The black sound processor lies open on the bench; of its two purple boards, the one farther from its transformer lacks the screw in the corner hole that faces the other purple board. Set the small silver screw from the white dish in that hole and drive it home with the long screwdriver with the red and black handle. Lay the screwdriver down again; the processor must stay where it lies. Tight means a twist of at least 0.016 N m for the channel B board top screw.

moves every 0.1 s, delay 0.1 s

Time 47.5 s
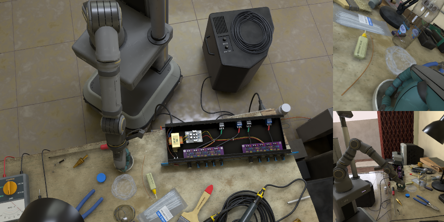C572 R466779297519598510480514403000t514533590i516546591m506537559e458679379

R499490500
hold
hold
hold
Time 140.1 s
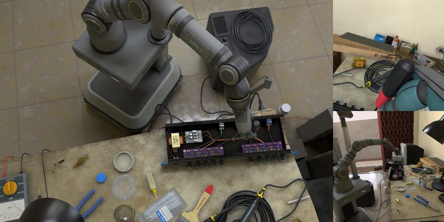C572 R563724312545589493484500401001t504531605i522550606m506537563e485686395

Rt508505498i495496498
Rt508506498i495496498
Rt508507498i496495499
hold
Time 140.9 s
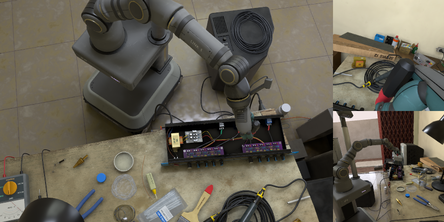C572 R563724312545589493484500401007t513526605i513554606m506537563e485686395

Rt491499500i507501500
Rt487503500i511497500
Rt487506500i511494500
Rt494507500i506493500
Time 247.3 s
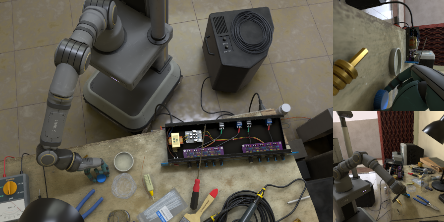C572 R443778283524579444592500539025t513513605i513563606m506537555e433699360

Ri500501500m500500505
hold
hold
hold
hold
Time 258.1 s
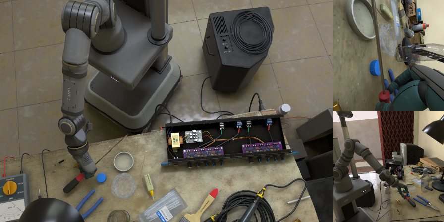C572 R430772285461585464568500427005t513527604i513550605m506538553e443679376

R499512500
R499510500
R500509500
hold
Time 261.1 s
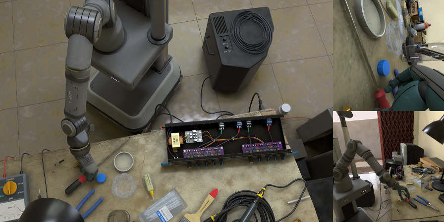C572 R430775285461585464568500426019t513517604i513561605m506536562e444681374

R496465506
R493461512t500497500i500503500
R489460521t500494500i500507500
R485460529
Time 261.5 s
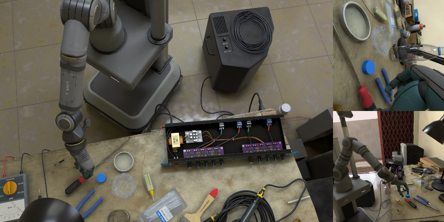C572 R428764287461585464568500427021t513516604i513563605m506536562e443676380

R484462532
R484465531t500498500
R487472525
R490480519
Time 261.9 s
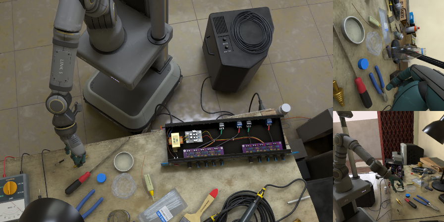C572 R424751297461584463568500427028t512511604i513568605m506536562e441669393

R494489511
hold
hold
hold
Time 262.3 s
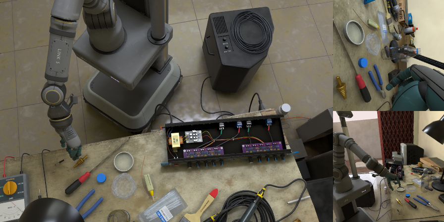C572 R422748300461585464568500426029t512511604i513568605m506536562e441667399

hold
hold
hold
hold
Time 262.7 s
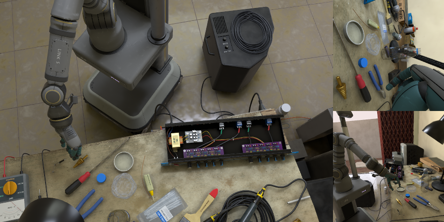C572 R422748300461585464568500426029t512511604i513568605m506536562e441667399

hold
hold
hold
hold
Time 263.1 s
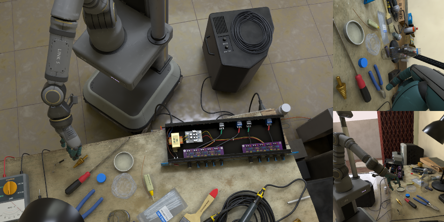C572 R422748300461585464568500426029t512511604i513568605m506536562e441667399

done
